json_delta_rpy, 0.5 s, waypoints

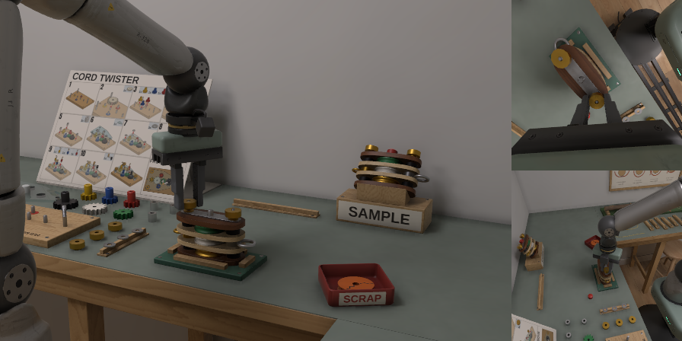R 402 -80 105, 0 0 -100, -84 55 0, 25. Camera -512 -651 435, 87 42 -25, 44 -90 1

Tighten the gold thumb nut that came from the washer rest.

{"arm": {"position": {"x": 0.1, "y": -0.1, "z": -0.1}, "rotation": {"roll": 0.0, "pitch": 0.3, "yaw": -67.2}, "grip": 0.00}}
